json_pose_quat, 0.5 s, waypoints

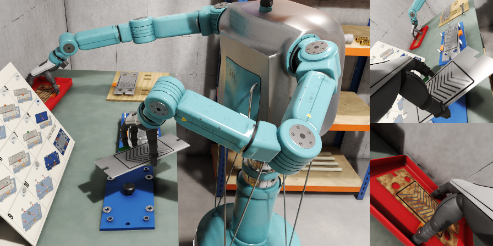R 707 -493 17, 5 3 -100, 93 -37 3, 96, tips 15 -14 122, 21 103 125, 4 107 126. L 545 170 122, 1 -2 -100, -27 96 -2, 83, tips 15 6 124, 23 -84 125, 6 -100 125. Base. Camera 799 901 635, -40 -78 -49, -90 43 5
{"right": {"position": [0.707, -0.493, 0.017], "rotation": [0.000, -0.828, -0.560, -0.028], "gripper": 0.096, "thumb": [0.015, -0.014, 0.122], "index": [0.021, 0.103, 0.125], "middle": [0.004, 0.107, 0.126]}, "left": {"position": [0.545, 0.170, 0.122], "rotation": [0.004, -0.137, 0.991, -0.010], "gripper": 0.083, "thumb": [0.015, 0.006, 0.124], "index": [0.023, -0.084, 0.125], "middle": [0.006, -0.100, 0.125]}, "base": [0.000, 0.000, 0.000]}

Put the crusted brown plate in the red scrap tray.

{"right": {"position": [0.706, -0.493, 0.034], "rotation": [0.003, -0.828, -0.560, -0.027], "thumb": [0.015, -0.012, 0.123], "index": [0.021, 0.107, 0.124], "middle": [0.004, 0.110, 0.124]}, "left": {"gripper": 0.068, "thumb": [0.016, -0.010, 0.126], "index": [0.023, -0.077, 0.125], "middle": [0.006, -0.091, 0.126]}}
